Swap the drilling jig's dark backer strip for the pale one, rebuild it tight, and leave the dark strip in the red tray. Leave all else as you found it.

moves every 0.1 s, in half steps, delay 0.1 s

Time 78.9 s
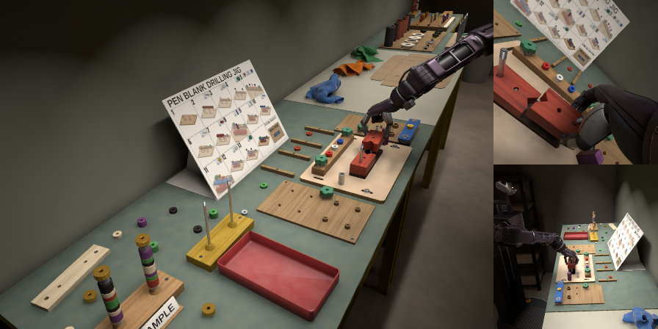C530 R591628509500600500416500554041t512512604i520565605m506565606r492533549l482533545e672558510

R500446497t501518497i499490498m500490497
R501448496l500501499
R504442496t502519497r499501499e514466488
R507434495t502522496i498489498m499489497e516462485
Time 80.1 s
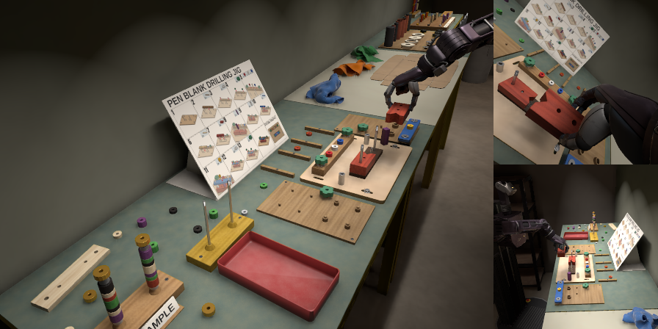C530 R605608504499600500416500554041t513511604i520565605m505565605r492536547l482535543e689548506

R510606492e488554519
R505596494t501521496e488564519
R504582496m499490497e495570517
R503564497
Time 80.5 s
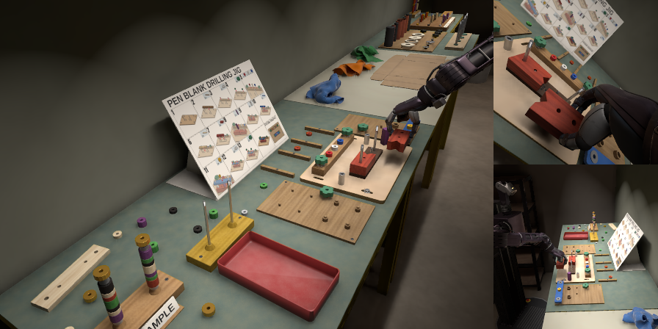C530 R608629503500600500416500554041t513511605i520565605m506565605r492536547l482535543e688560510

R501546499
R499528499
R499514499
R500506497
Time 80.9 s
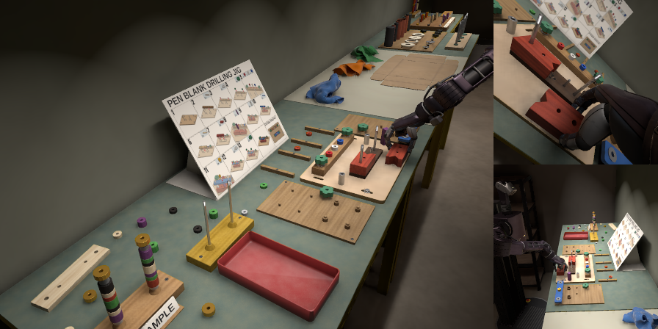C530 R608639503500600500416500554041t513511605i520565605m505565605r492536547l482535543e687569512

R500500497
hold
Rt501523496m500489497
Rt501517497i499491498m500492498
Rt500506500i500497500m500497500
R499496499t500499500i500501500m500501500
R499490499t500497500i500503500m500503500
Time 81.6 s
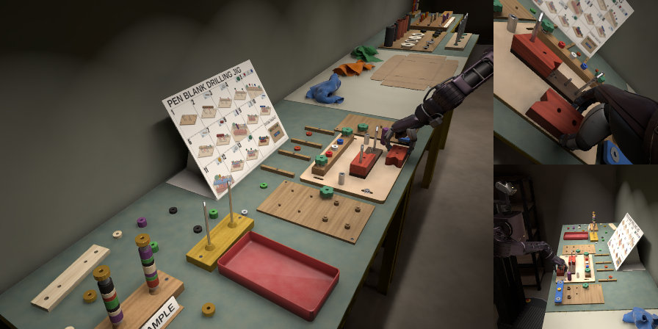C530 R608640503500600500416500554042t513510605i520565605m505565605r492536547l482535543e686569512

R499480499t500496500i500505500m500505500
R500462497t500491500i500511500m500511500r500500503l500499503
R498442496t500494500i500508500m500508500r500499503
R494418495t500497500r500498506l500499505e512448489
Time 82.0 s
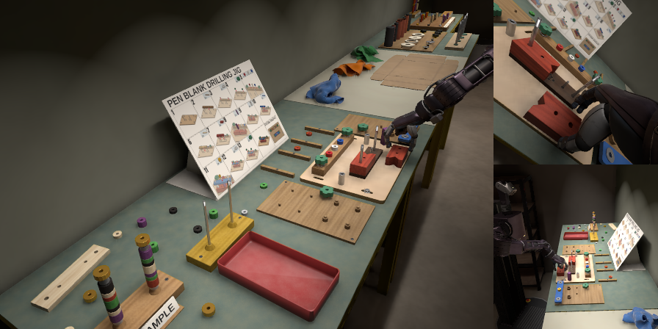C530 R608637503500600500416500554050t512507605i520569605m505569606r492536547l482535543e687567512

R490400491t500501500r500500503l500499503e506436484
R476394481r500500503e493432483
R462398474r500500502l500500501e475434483
R439426461l501500501e440444486
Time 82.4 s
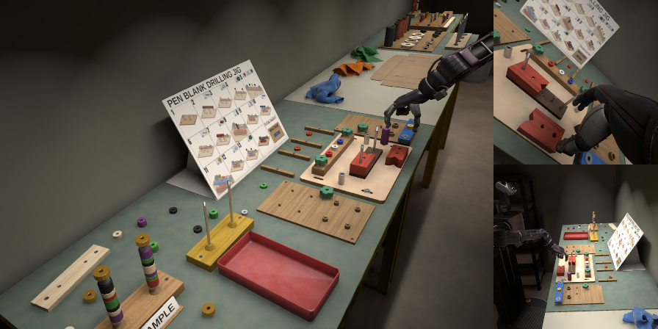C530 R606618501499600500416500554060t512503605i520576605m505576606r492535553l481533548e688556509

R421460450r500500502l501500501e412460488
R412508445l500500501e390486490
R415544448r500500501l500500501e389510492
R421570450l500500501
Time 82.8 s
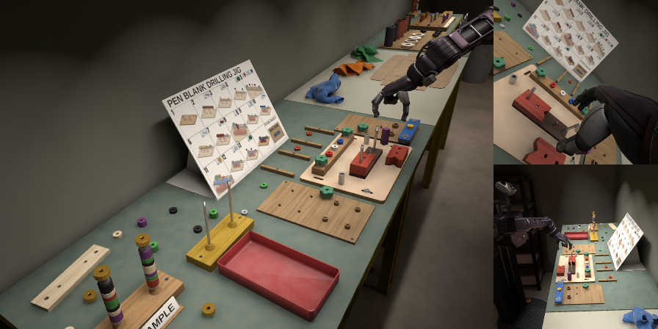C530 R592609493500600500416500554060t512503605i520576605m505576606r492534555l482533549e672547506

R430580455
R441584461
R455578470
R472566480e453542493
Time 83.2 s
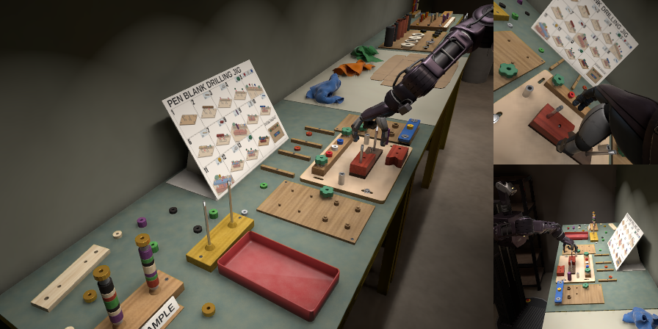C530 R577624484500600500416500554060t512503605i520576605m505576606r492534555l482533550e651555505

R487554488
R495538493
R498526496
R500512497
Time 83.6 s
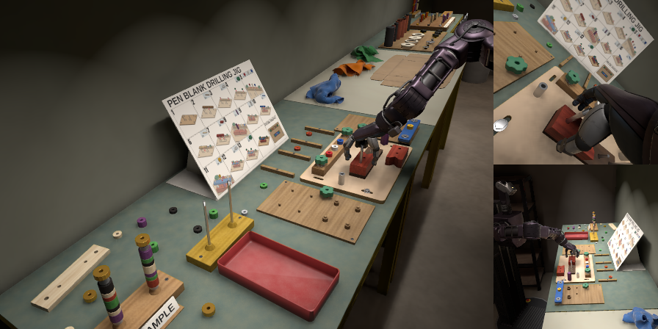C530 R573635481500600500416500554060t512503605i520576605m505576606r492534555l482533550e644563504

R500504497
hold
hold
Rt500511500i500489500m500488500
hold
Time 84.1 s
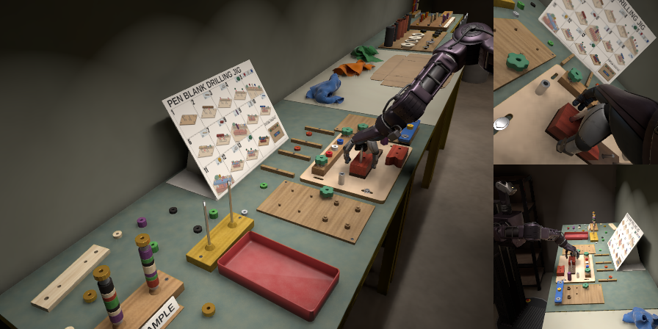C530 R573637481500600500416500554060t512503605i520576605m505576606r492534555l482533550e644564504

Rt500510500i500490500m500490500
Rt500498500i500498500m500499500
Rt501508499i499496499m500495498r500500499
Rt501519497i499491499m500490497r500500497l501500498
Rt502528494i499487498m500487496
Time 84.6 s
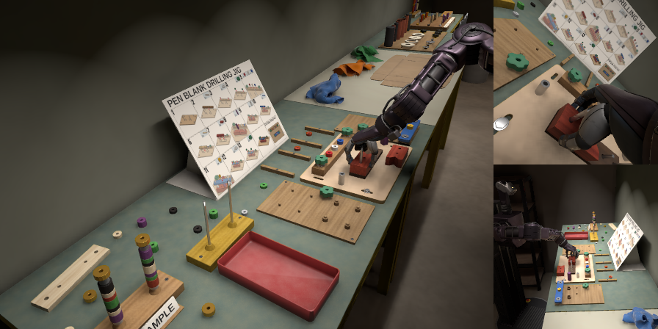C530 R573637481500600500416500554043t513511605i520566605m505566605r492534555l482533550e644564504

hold
R500494497t502528493i499485497m499485496r500500498l500500498
R499488499r500500498
R500474497r500500498l500500498
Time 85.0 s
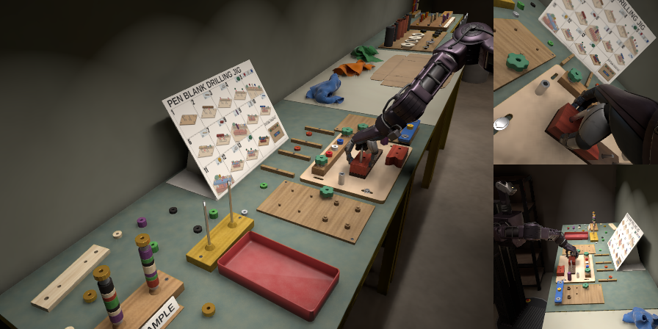C530 R573637481500600500416500554041t512512605i520566605m506566605r492534552l482533547e644564504

R500460497
R500450497t502526494i498486498m500486496r500500498l500501498
R500448497t502524495i498487498m500487497r500500498
R500446497t502522495i499488498m500488497r500500498l500501498e508462491
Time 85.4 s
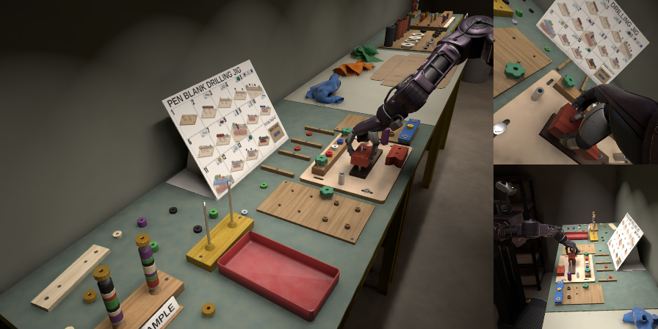C530 R573629481500600500416500554041t512512605i520565605m505565605r492534550l482534545e646560504

R500448497t502520496i499489498m499489497r500501498e511460491
R500448497t501519496i499490498
R500446497l500501499
R501442496t502521496r499501499
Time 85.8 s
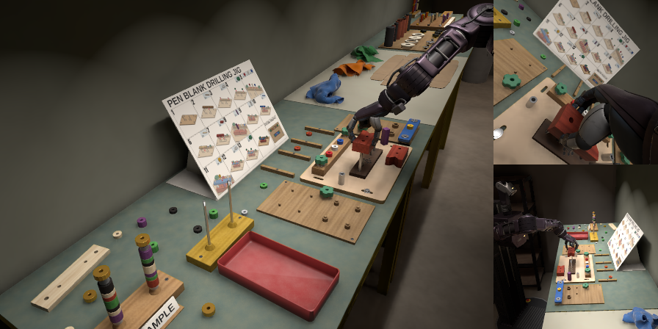C530 R573619481500600500416500554041t512511605i520565605m505565605r492535548l482534543e648553502

R504436493t502524495i499488498m500488497
R513432482t502527494i499487498m500486497
R527430470t502528493m500486496r500501500e526450486
R538450461
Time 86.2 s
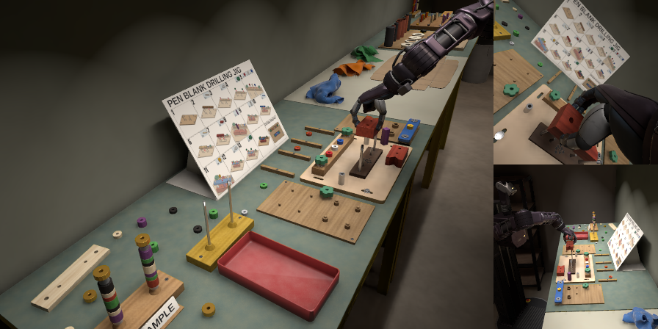C530 R575606479500600500416500554041t513511605i520565605m505565606r491536547l482535543e651546501

R542484454501498499500t502526494m500487496
R538530458t501524495
R528568469t501523495i499488498m500488496
R520594478t501521496i499489498m500489497
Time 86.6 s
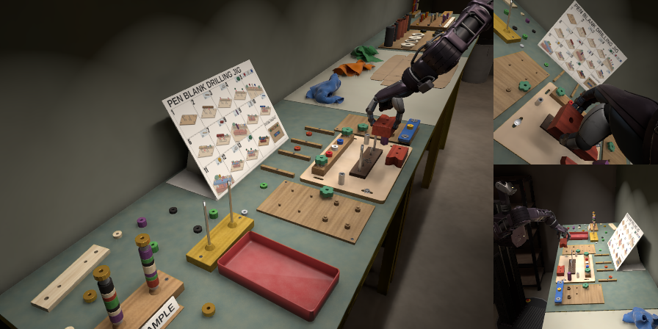C530 R583606472500600500416500554041t512511605i520565605m505565606r491536547l482535543e654541499

R512606484t501520496i499490498m499490497e464560513
R508606488t501519497i499491499e462566512
R505598491e468566512
R504584493t501521496m500490497e475562510
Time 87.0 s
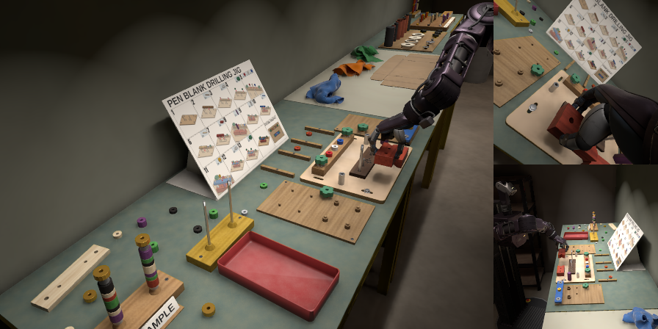C530 R585626469500600500416500554041t512511605i520565605m505565606r491536547l482535543e648552502

R503564497e483550507
R501546499t501523495i500489498m500489497e489536503
R500530497t501524495m500488497e492522500
R500516497t501525495i499488498
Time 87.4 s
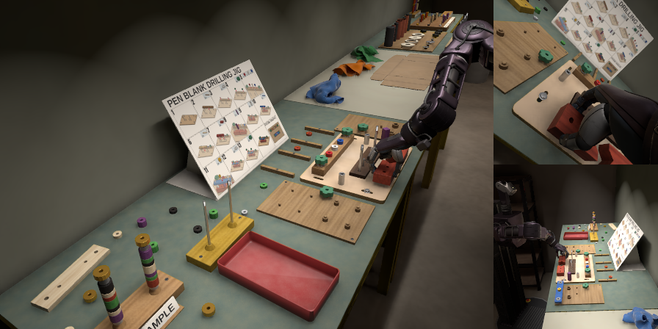C530 R586639469500600500416500554041t512511604i520565605m505565606r491536547l482535543e644563503

hold
R499500499t502524495i499489498
hold
Rt502523496m499489497
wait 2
Rt502522496i499490498
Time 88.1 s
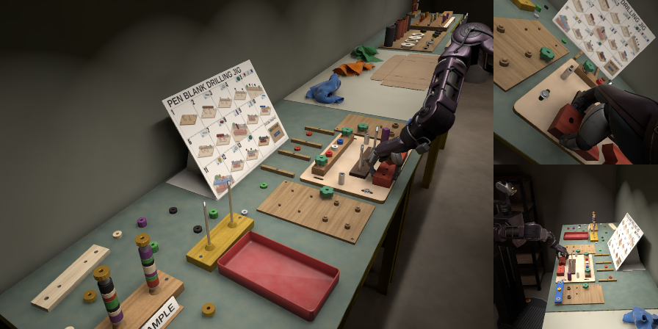C530 R586640469500600500416500554041t512511605i520564605m505565605r491536547l482535543e643564503

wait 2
Rt501511499i499495500m500495499
R500498497t499500500i500500501m500499500
R500492497t500498500i500502500m500502500
R500482497t500496500i500504500m500504500
R499464499t500491499i500511499m500511499r500500501l500500501
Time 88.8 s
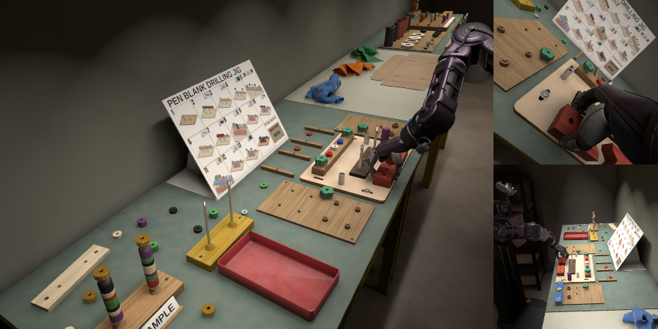C530 R586640469500600500416500554045t512509605i520566606m505566606r491536547l482535543e643564503

R500446500t501493500r500500503l501497503
R500422503t501496500i500506500m500506500r500499504l500499503e525438493
R499406504t501500500i500501500r500498506l501499505e532430491
R496400513l500499504e542430492
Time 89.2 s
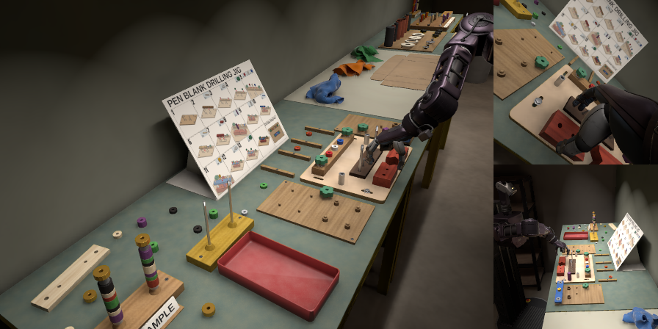C530 R586629469500600500416500554062t512501604i520576605m505576605r491536550l482533545e646556503

R496410523500500500500t500501500e546442493
R494438540t500501500r500500502l500500501e545464501
R493476553l501500501
R492522563r500500501
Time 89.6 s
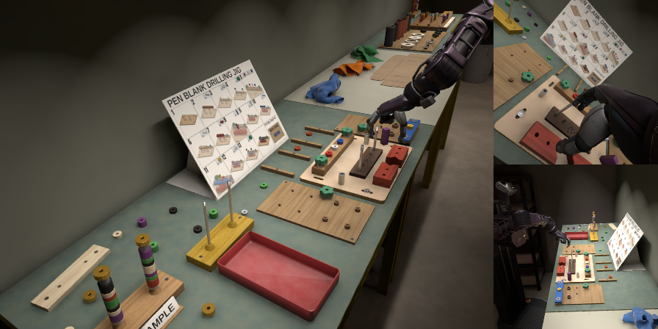C530 R585612474500600500416500554061t513502604i520575605m505576606r492534554l482533549e655545502

R491560564
R490586561
R491594554e495564520
R494592543e494560516
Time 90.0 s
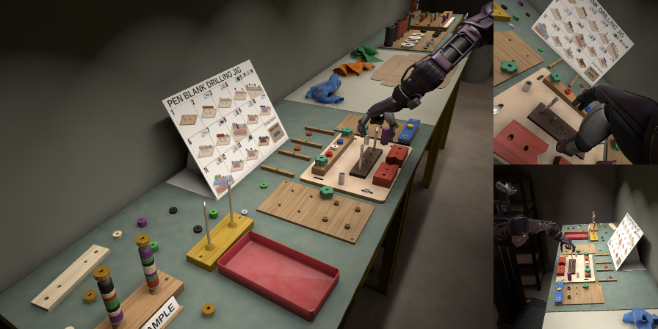C530 R583621487500600500416500554060t513503604i520575605m505576606r492534555l482533550e658553506

R496582531e491556510
R497566519
R499552510
R500536503
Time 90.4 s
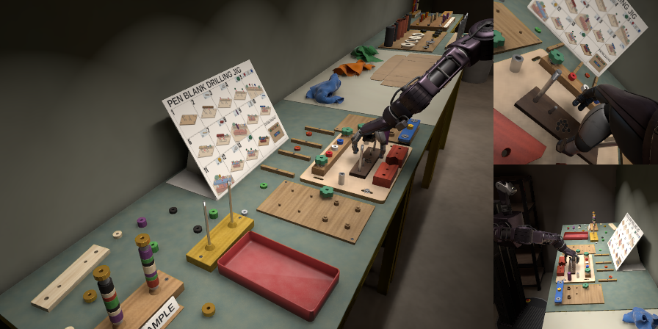C530 R582638495500600500416500554060t513503604i520575605m505576606r492534555l482533550e657564509

R501524499
R500512497500502500500
hold
hold
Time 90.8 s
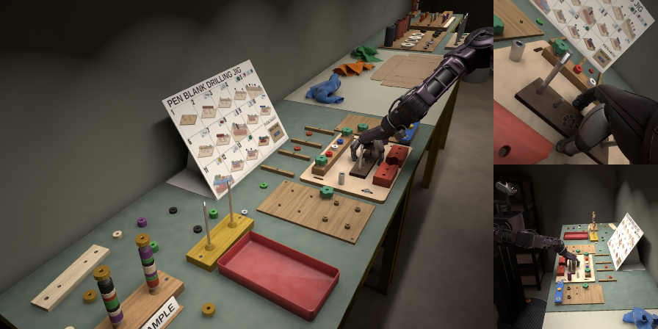C530 R582644495500600500416500554060t513503604i520575605m505576605r492534555l482533550e656569509

Rt500506500i500494500m500494500
Rt500513500i500488500m500488500
Ri500489500
Rt500503500i500499500m500499500
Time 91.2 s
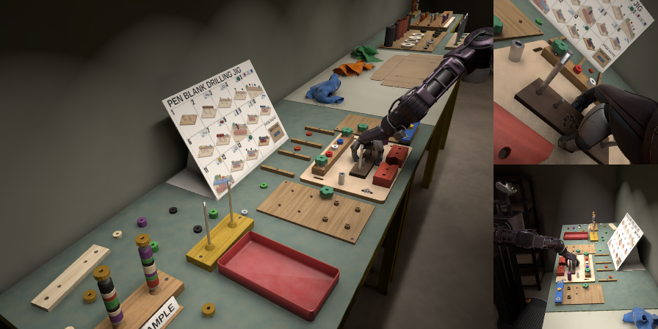C530 R582644495500600500416500554045t513511605i520568605m505569605r492534555l482533550e656569509

Rt500509499i499497499m500498499r500500499l500500499
Rt501518497i499492499m500494499r500500497l500500498
R499498499t502522496i499489499m500491498
R499492499i499489499l501500498
R499482499t502522495i499486498m500488497r500500498l501501498
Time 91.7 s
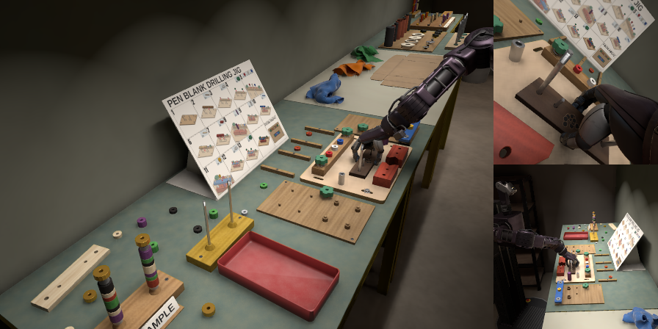C530 R582644495500600500416500554041t513513604i520567605m505568605r492534553l482533548e656569509

R500470497r500500498
R500460497m500489498r500500498l500500498
R500456497e507464495
R500454497t501523495r500500498l500500498
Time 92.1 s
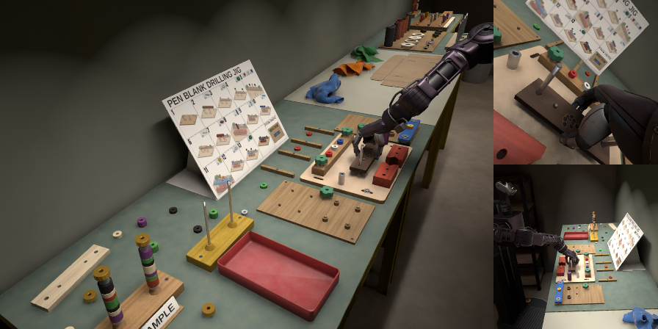C530 R582639495500600500416500555041t513513604i520567605m505567605r492534551l483533546e657566509

R498454496
R500456497
R500456497t502523495r500501498l500501499
R500456497
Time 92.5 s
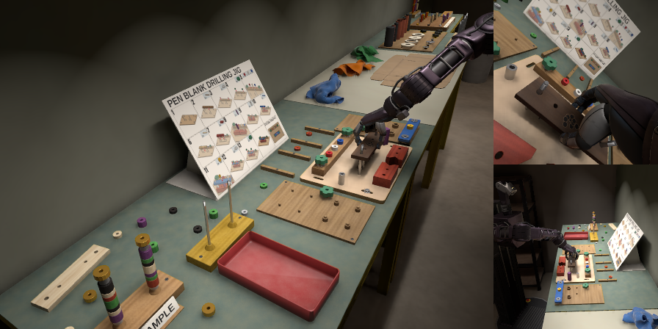C530 R582630495500600500416500555041t513513604i520566605m505567605r492534549l482533544e659559508

R498456496
R500456497
R500452497e511466491
R506452500500498500500e517466491
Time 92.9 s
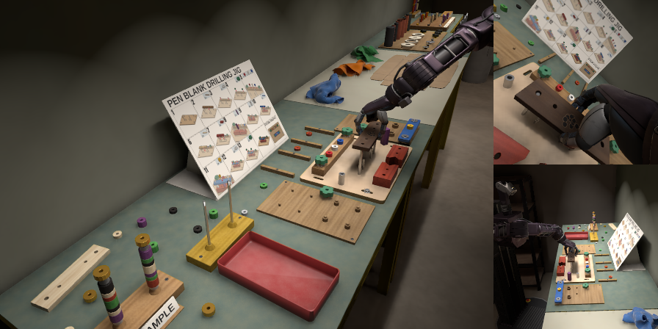C530 R582621495500600500416500554041t513513605i520566605m505567605r492535548l482534543e661554507

R527456503500488500500
R553464507500478500500
R576476512500470500500
R584488514500466500500
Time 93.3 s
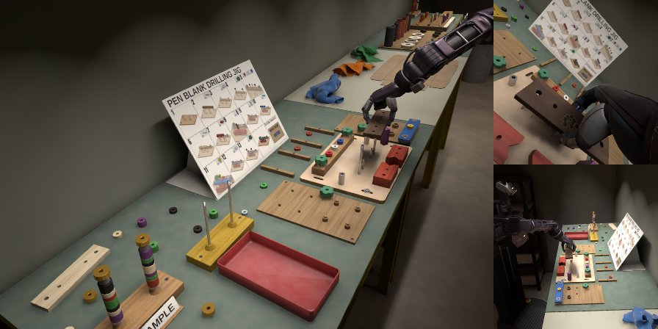C530 R587613496500600500412500548041t513513605i520566605m505567605r492535548l482534543e670549507

R577498513501468499500
R564502509501474499500e581514497
R544502505500482500500e556510494
R527502503500488500500
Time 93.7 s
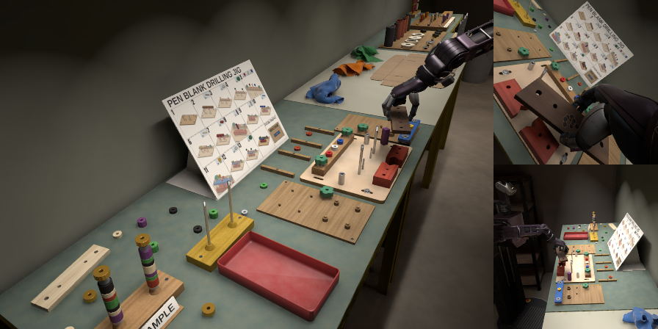C530 R604612499500600501404500527041t513513605i520566605m505567605r492535548l482534543e689552508

R511502499
hold
hold
hold
B500501502
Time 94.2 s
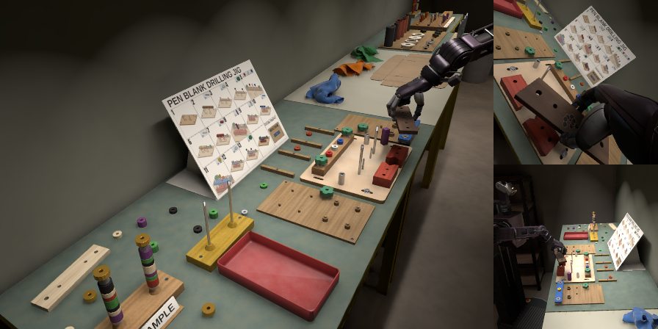C530 R607612500500600500403500523041t513513605i520566605m505567605r492535548l482534543e694553507

B502505509
B504510520
B506515531
B507520541
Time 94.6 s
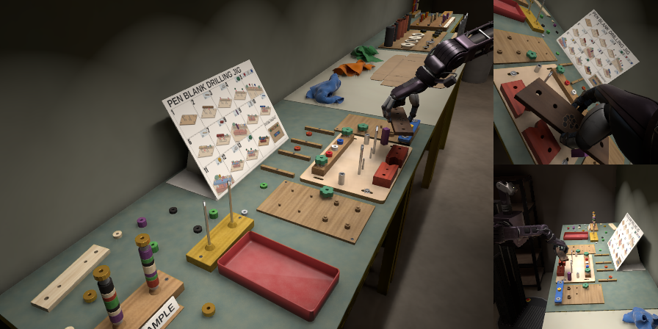C530 R600612497500600500402499519041t513513605i520566605m505567605r492535548l482534543e688553507

B508525549
B509529557
B510532564
B511535570
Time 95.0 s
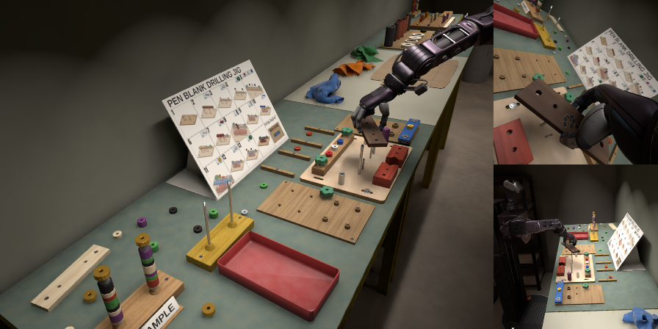C530 R574612481500600500400500503041t513513605i520566605m505567605r492535548l482534543e662553506

B511537574
B512539577
B512540580
B512541580
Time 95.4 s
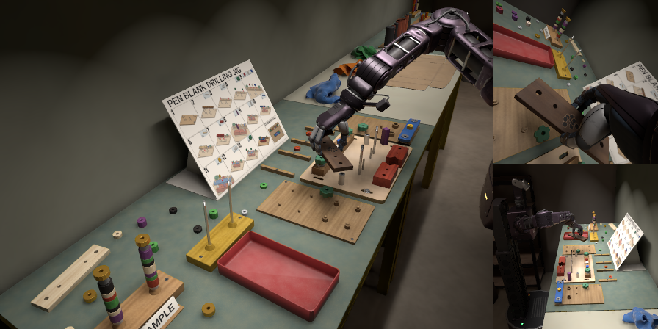C530 R541612453500600500402500481041t513513605i520566605m505567605r492535548l482534543e623553497

R501498497 B512540579
B512538576
B511536573
B510533566
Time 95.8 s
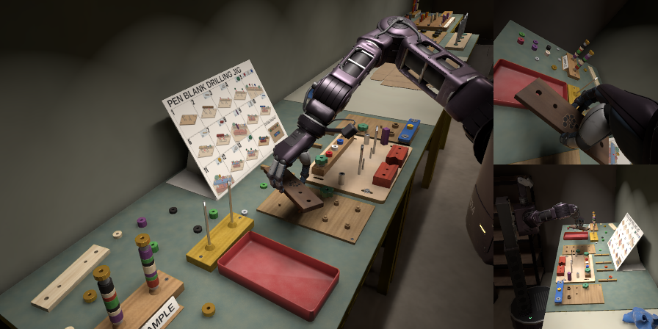C530 R515612416500600500409500458041t513513605i520566605m505567605r492535548l482534543e583553478

B509530560
B508526552
B507522544
B506517535
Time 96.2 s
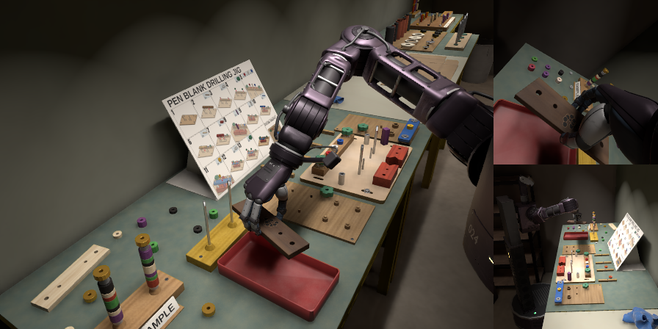C530 R502612385500600500418500443041t513513605i520566605m505567605r492535548l482534543e557553457

B505512525
B503507513
hold
hold
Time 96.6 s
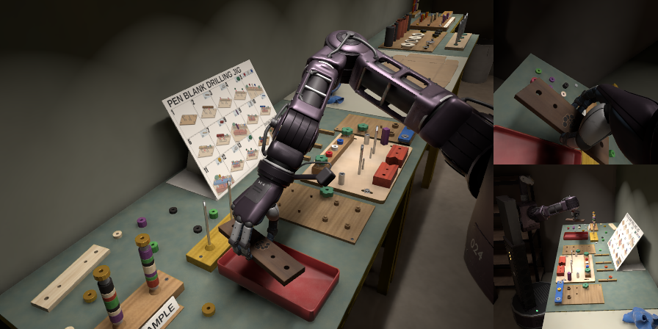C530 R498613373500600500421500438041t513513605i520566605m505567605r492535548l482534543e547553447

hold
hold
hold
R504504500500498500500
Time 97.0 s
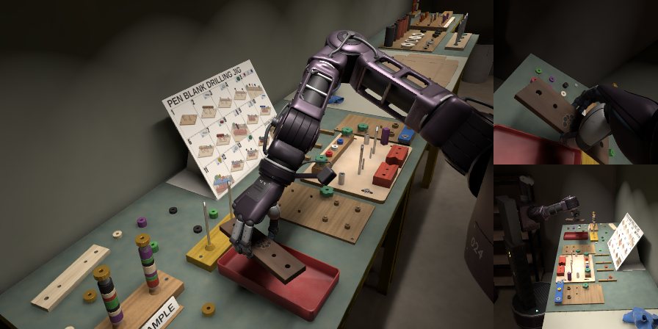C530 R499612374500600500421500438041t513513605i520566605m505567605r492535548l482534543e547553447

R507510508500496500500t503523495m499489497r500501499l500501499
R511518517500492500500
R514528525500486500500
R520542533500482500500e528546536
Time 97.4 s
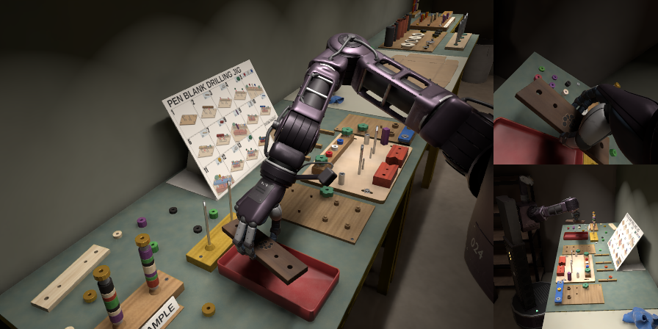C530 R500615376500600500424500435041t514513605i520566605m505566605r492536547l482535542e549555448

R523554542500478500500e534554538
R523558542500478500500e536556536
R524560540500478500500e536556532
R520554531500482500500
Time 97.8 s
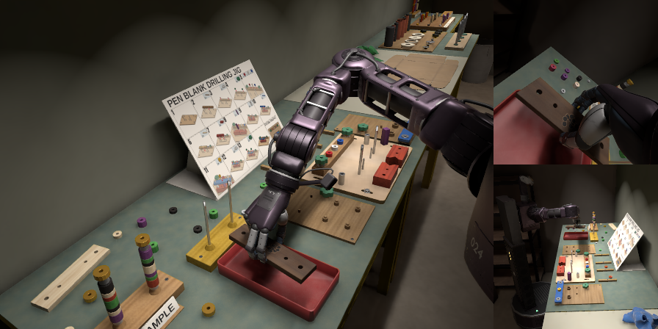C530 R504626385500600500434500425041t514513605i520566605m504566605r492536547l482535542e554564455

R515546523500488498500
R507532510
R504522502500498500500
Rt500523495m500490498
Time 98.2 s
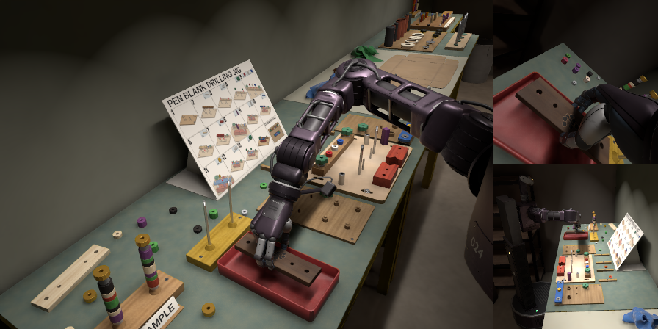C530 R507635389500600500440500420041t514513605i520566605m504566605r492536547l482535542e558571458

hold
hold
hold
hold
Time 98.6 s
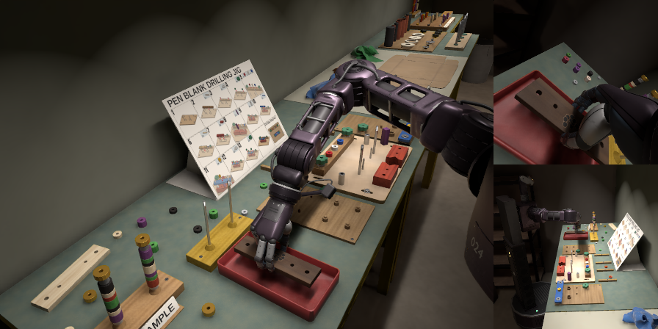C530 R507635389500600499440499420041t512513604i520566605m505567605r492536547l482535542e558572459

R500506498502500500500
R498514498
R498528498
R500538498
R502538498
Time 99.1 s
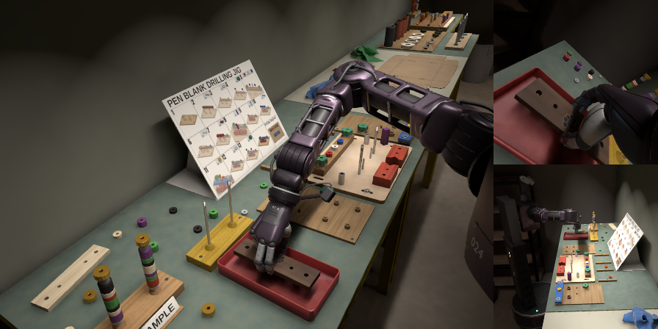C530 R506638389500600500440500420041t512513604i520566605m505567605r492536547l482535542e557572458

R502532498
R500524498
R500516498e498514500
R502508498e504516502
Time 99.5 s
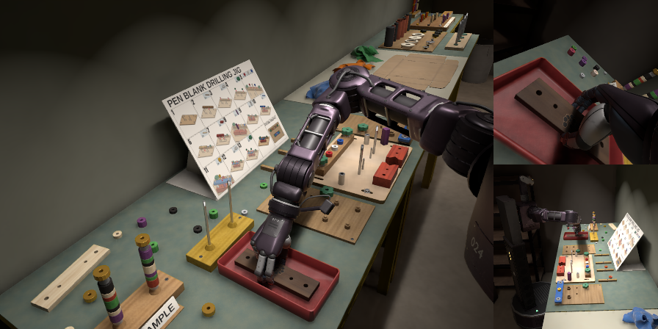C530 R506645389500600500440500420041t512513604i520566605m505567605r492536547l482535542e556575457

Re504506502
hold
hold
R500500498
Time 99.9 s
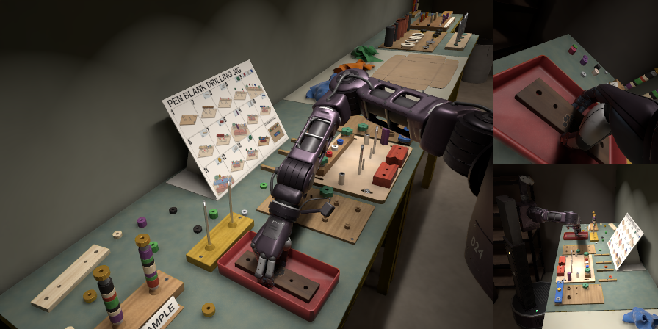C530 R507646389500600500440500420041t512513604i520566605m505567605r492536547l482535542e556576458

Rt501512498i500494499m500495499
Rt501500500i500499500m500499500
R500494498t500498500i500502500m500502500
R500486498t500496500i500504500m500504500
R500472498t500493500i500508500m500508500r500500501l500500501
R502458498i500506500m500505500r500498505l500498504
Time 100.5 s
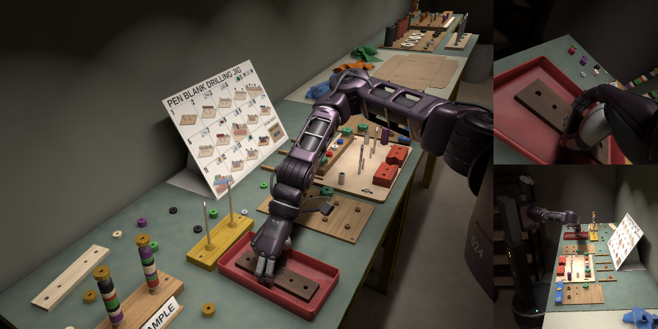C530 R506645389500600500440500420045t513510605i520568605m505568605r492536547l482535542e556576458

R498446500t500497500i500502500m500502500r500499504l500499503
R490436501500506500500l501498505
R474432504500516500500t500501500r500500502
R453428509500528500500l500499503
